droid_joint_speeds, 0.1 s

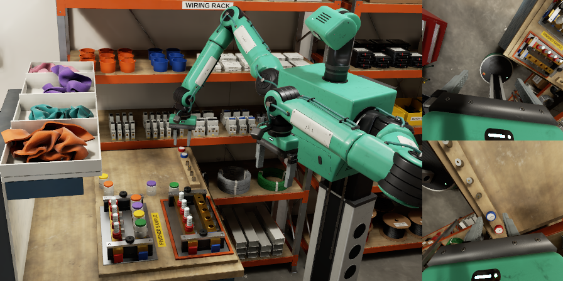R joints 28 118 -79 119 -87 37 -50, 225 -624 117, 1 0 -100, 80 -61 1, 46. L joints 106 43 -83 129 110 -97 88, 400 140 395, 0 0 -100, 0 -100 0, 110. Torso joints 771. Base. Camera 1224 999 1039, -52 -74 -43, -83 55 6

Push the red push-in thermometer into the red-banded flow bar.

[0.19, 0.05, -0.39, -0.39, 0.51, -0.10, -1.49, 0.58, -0.01, 0.01, -0.01, 0.01, -0.01, 0.01, 0.00, 0.00, 0.006, 0.000, 0.000, 0.00]
